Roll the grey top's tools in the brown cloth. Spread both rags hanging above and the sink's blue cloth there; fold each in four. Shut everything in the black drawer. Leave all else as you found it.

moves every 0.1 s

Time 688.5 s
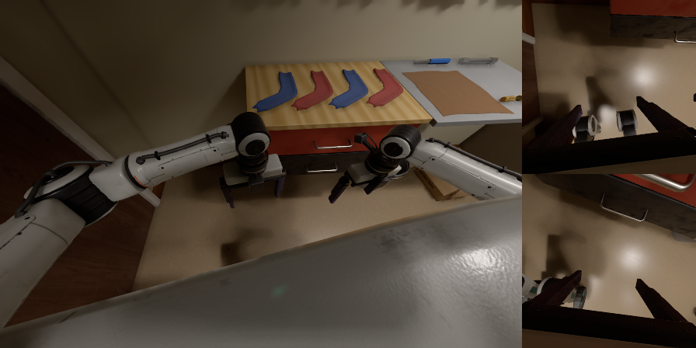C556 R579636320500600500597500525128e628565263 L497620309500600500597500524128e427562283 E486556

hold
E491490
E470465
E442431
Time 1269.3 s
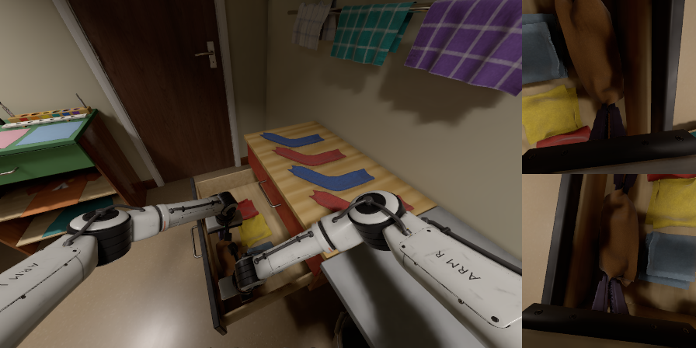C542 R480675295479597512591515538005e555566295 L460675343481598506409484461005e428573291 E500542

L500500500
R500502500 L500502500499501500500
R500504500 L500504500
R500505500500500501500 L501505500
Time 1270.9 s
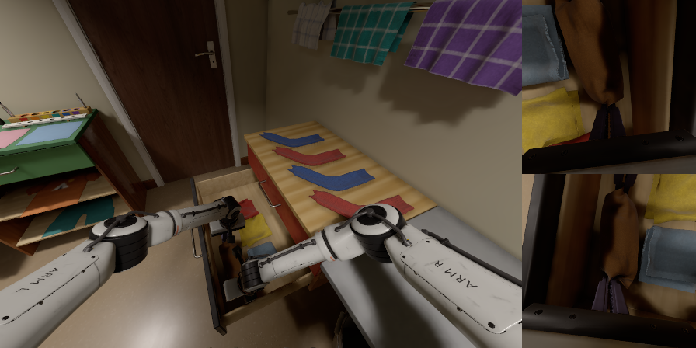C542 R482682296478597512591516538005e557572292 L462682343481598505409484462005e435577290 E500542

hold
hold
hold
hold
hold
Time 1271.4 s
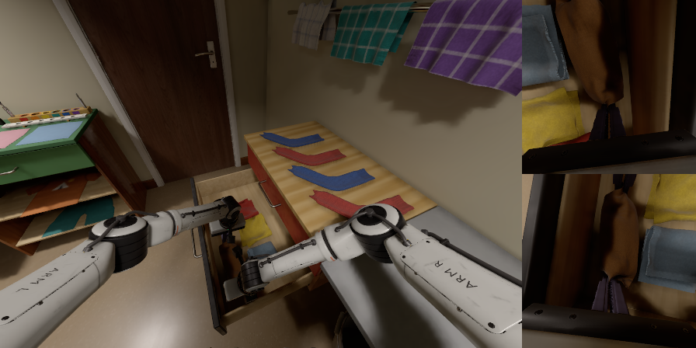C542 R482682296478597512591516538005e557572292 L462682343481598505409484462005e435577290 E500542

R499500500500500500510 L500500500500500500510
R499500500500500500520 L500500500500500500520
hold
R500499500500500499535 L500500500500500500528
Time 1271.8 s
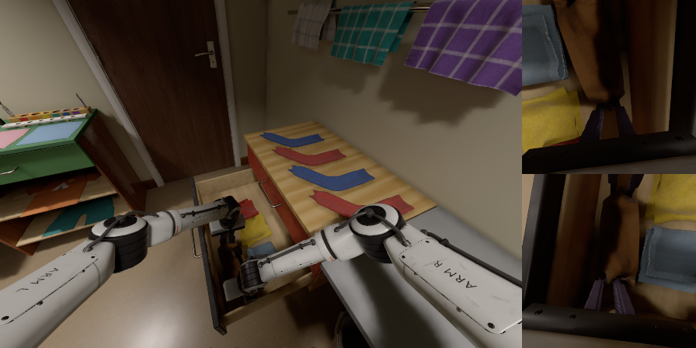C542 R482682296478597511591516538031e557572292 L462682343481598505409484462036e435577290 E500542

hold
R500499500500500500515 L500499500500500500515
R501499500
R501497500 L499498501
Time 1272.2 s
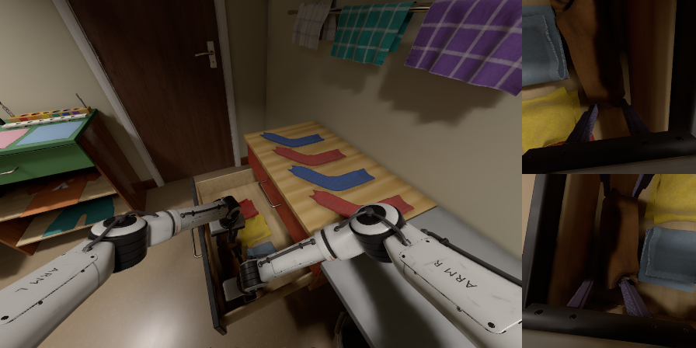C542 R482682296479597511591516538055e557572293 L462682343481598505409484462055e435577290 E500542

R501492498 L499492502e496493504
R502487496 L499486504e493489506
R502484495 L499483506
R503484495500500500505 L499484505499500499505
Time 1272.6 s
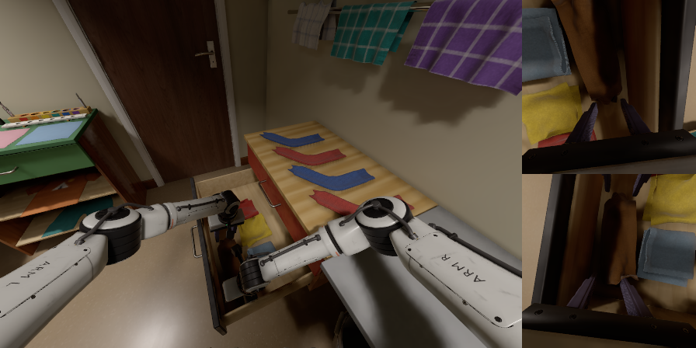C542 R483675295478597512591516538055e559569294 L462676345481598505409484462055e432573292 E500542

R503483496500500499500 L498483505
R502482497500500498510 L499482504500500499510
R502481497e500485506 L500481504500500498500
R503482496500500498515e500486505 L499481503500500498506
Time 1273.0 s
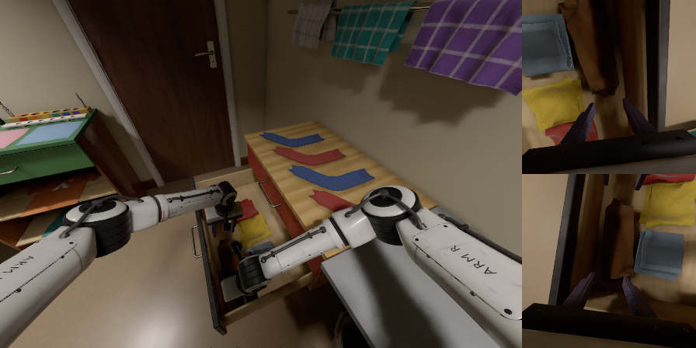C542 R484667293480597512591514538070e561564296 L461668347483598505408487462070e428569293 E500542

R503482497e501488504 L500481504500500498500
R502483498499500498500 L500483504
R501490499 L499490502
hold
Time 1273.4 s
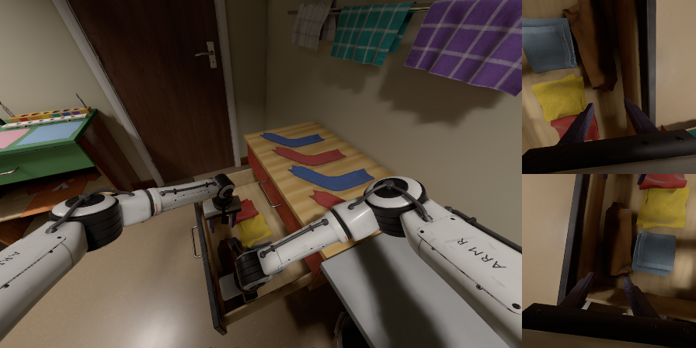C542 R485662292483598511592512538070e561560298 L461662348485599505408488462070e424566294 E500542

R500500499 L500500500
hold
L501500500
hold
R500500500500500500503
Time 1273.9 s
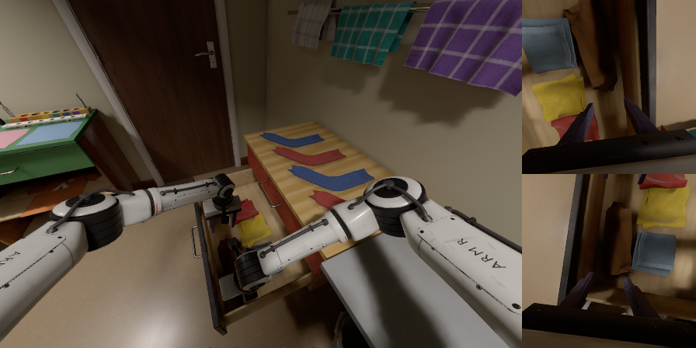C542 R485662292483598511592512538070e561560298 L461662348485599505408488462070e425566294 E500542

R501496499
R502491498500500499505
R503486497
R503483496499499499503
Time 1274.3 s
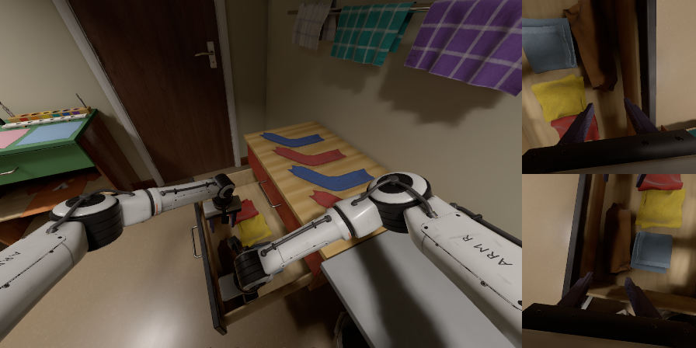C542 R486657291484598511592511538078e562558299 L461662348485599505408488462070e425566294 E500542

R504482496499499498500
R503483496499500498500
R503486497
R502489497500500499500
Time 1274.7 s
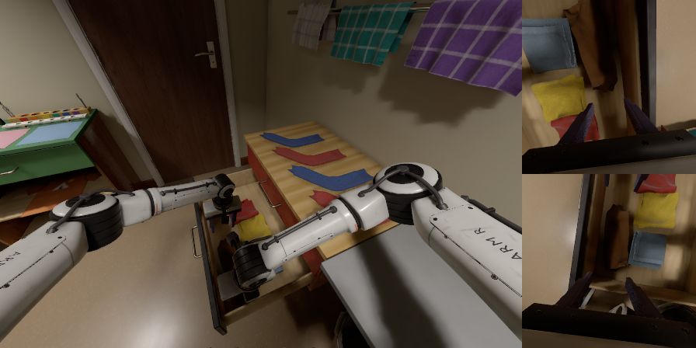C542 R487650289486598510592510539078e563553300 L461662348485599505408488462070e425566294 E500542

hold
R500499499499500499503
hold
R500500500500500500500
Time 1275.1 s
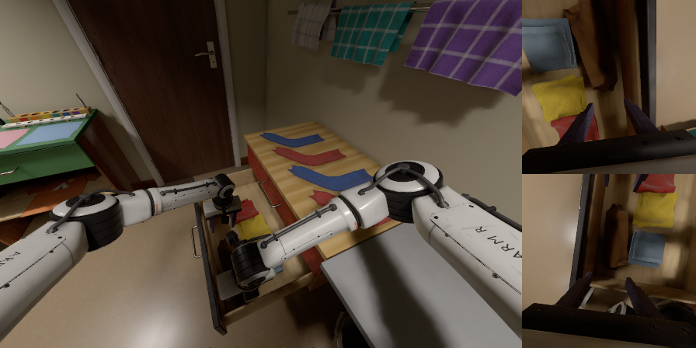C542 R487649289487599509592509538081e563552300 L461662348485599505408488462070e425566294 E500542

hold
hold
hold
R501493500500499500500e500491502 L500497500500499499500
R502485499500498499500 L500494501500499498497
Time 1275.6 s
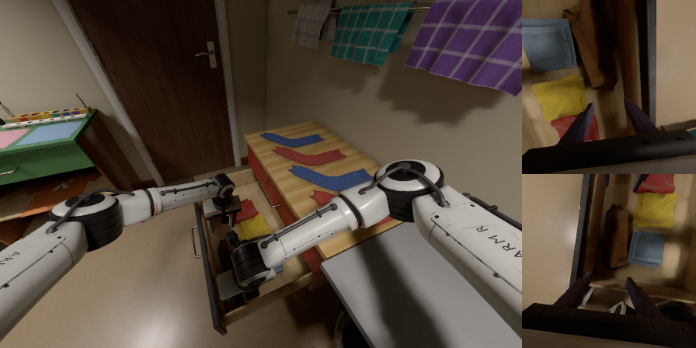C542 R487648289487599510592509539081e563551300 L461662348485599505408488462070e424566294 E500542

R503477498500497499500 L500491502500500497500
R505472498500496499500 L500488502500500497500
R506467498500495498500 L499486502500500497500
R505464498499495498500 L499485502499500496496
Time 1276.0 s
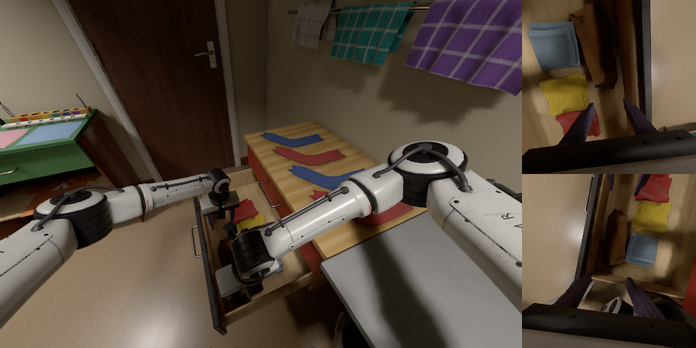C542 R489636288488599509589507545081e565542301 L461656349490599505408492461067e420563294 E500542

R505463498499495498500e505473501 L499485502499500496500
R506463498500495498500 L500486502500500496497
R506463497500495498500 L500486502500499496500
R508464498499494498500 L500485502500499496500
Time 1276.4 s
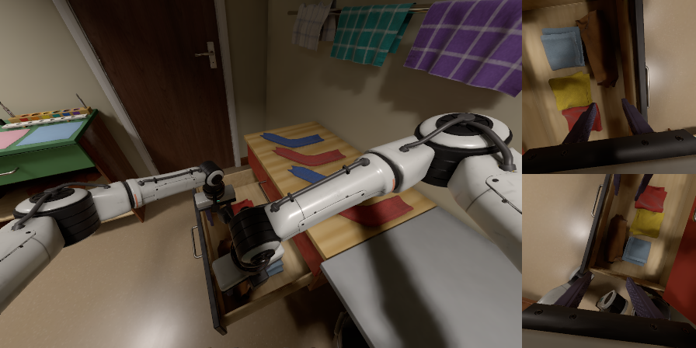C542 R492620287490599508586505551081e568531301 L461651350496600504408498461060e416561293 E500542

R510464500499493498500 L499485501500500496500
R513465501500491498500 L498487500500500496495
R515467502500489498500 L497488499500500495500
R517467502500488497500 L498488499500501495500
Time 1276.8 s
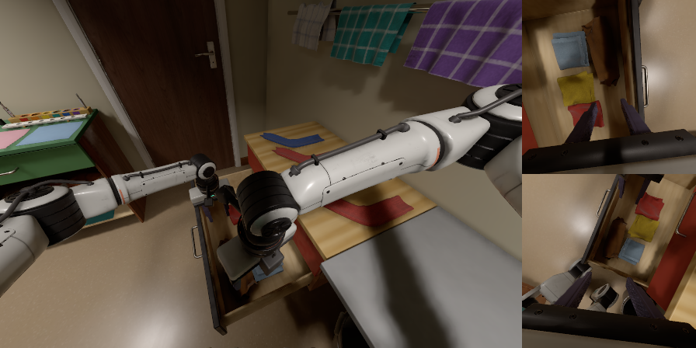C542 R498604287491599506578503563081e575522299 L460644350503600505408504461055e410559292 E500542

R518467503500488497500e518479491 L497488499500500495500
R519468503499488498500 L497488499500500495495
R521469503499488498500 L497488498500500495500
R523472503500488498500 L497489498500500495497e487493494
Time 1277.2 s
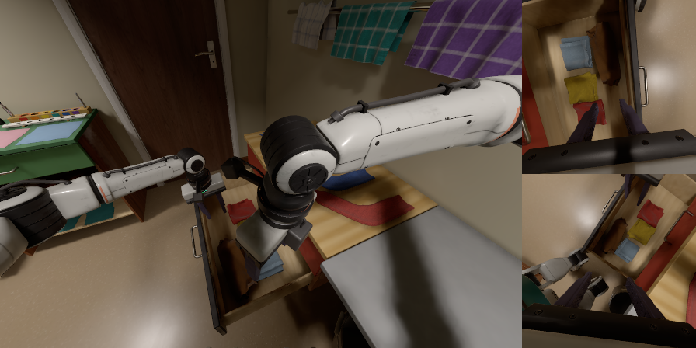C542 R506589289493600505565501576081e585514295 L459638349510599505409511461050e404557290 E500542

R526477503500488498500 L496491498501500495500
R530481504499488498500 L495492497501500496497
R533485504499488498500 L495493495501500496500
R534487504499488498500 L495494495501500496497
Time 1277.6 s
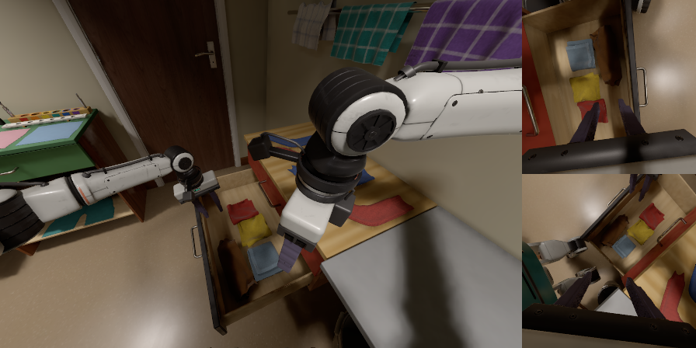C542 R519580290495600503549500587081e598514289 L457635348517598507410518461044e398555286 E500542

R532488503499489498500 L495494496501500496500
R529489503499490498500 L495494497501500497500
R523491503500492499500 L496496498501500498500
R517494502500494499500 L497497498501500498500
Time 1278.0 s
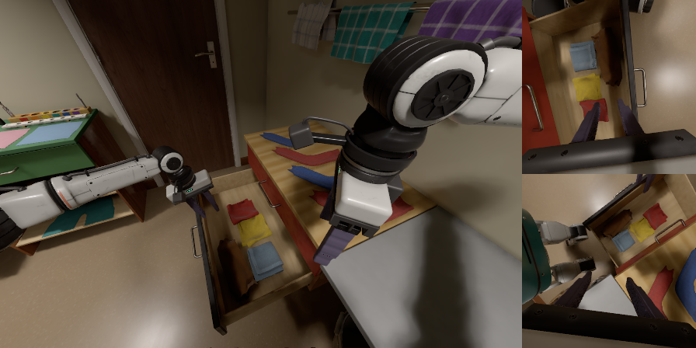C542 R532575291496600501535500594081e609515282 L455632347521597509411523462041e394555283 E500542

R510497501
hold
hold
hold
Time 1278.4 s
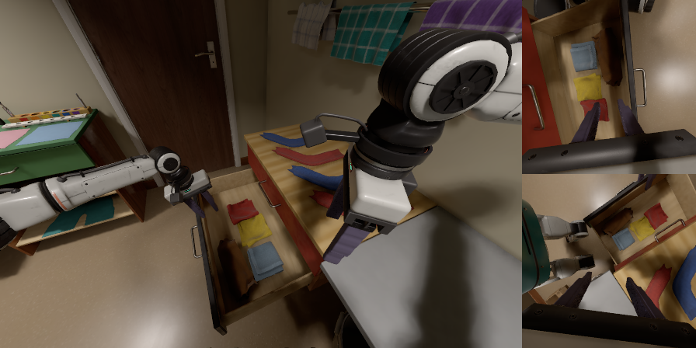C542 R534574292496600501533500595081e611516281 L454632346523597509411524462041e393555282 E500542

L497500496502500499496
L493500491504499498490
L489501486507498498500
L487501483508498497483
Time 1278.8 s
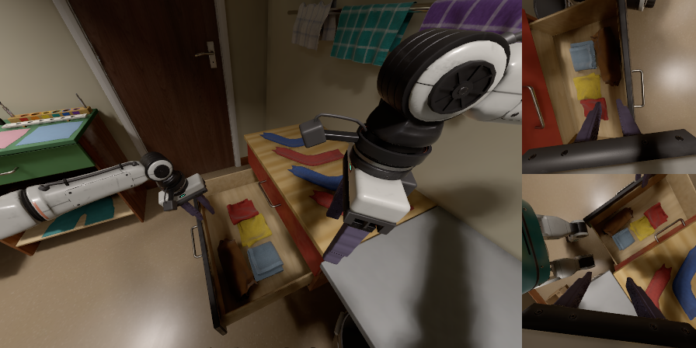C542 R534574292497600501533500594081e611516281 L452632343524596516412529462031e386555276 E500542

L485500480509498496500
L483500479510497496493
L483501478511497496500
L484501477511497495496
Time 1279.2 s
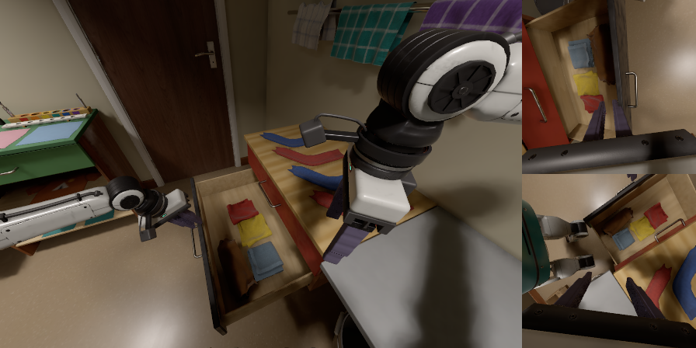C542 R534574292496600501533500594081e611516281 L445632335528591529415538463017e374553260 E500542

L486504477510497495500
L489508477509497494497
L493512478509496494500
L495515478509496493500
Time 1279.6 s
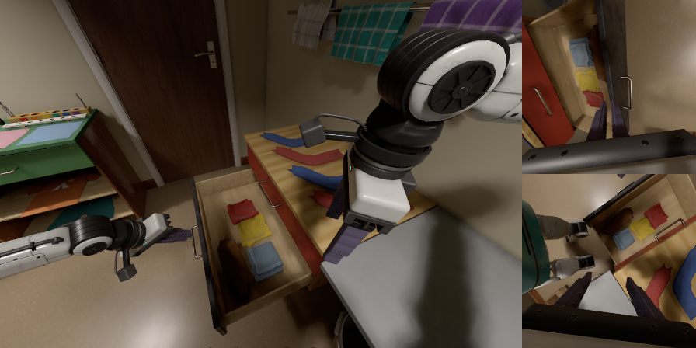C542 R534574292496600501533500594081e611516281 L439635324534582546421552466010e367550244 E500542

L496515478509496493500
L496513480508496494500
L496512482507497495500
L497511484507497495503
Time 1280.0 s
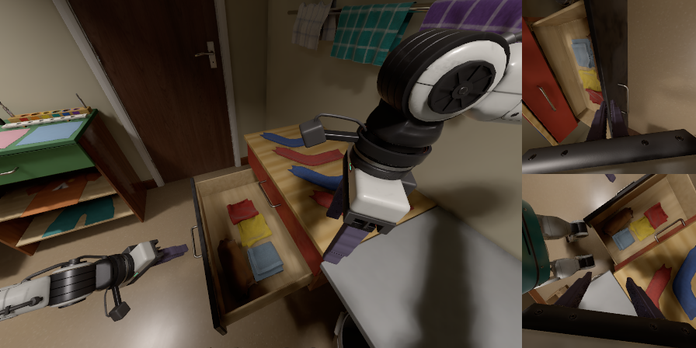C542 R534574292496600501533500594081e611516281 L438641314539572558429563469010e365550235 E500542

L497510486506497496500
L499513487506497495497e501513484
Re500497499 L503518489506497495500e504523483
L507523490505498495500e508530483
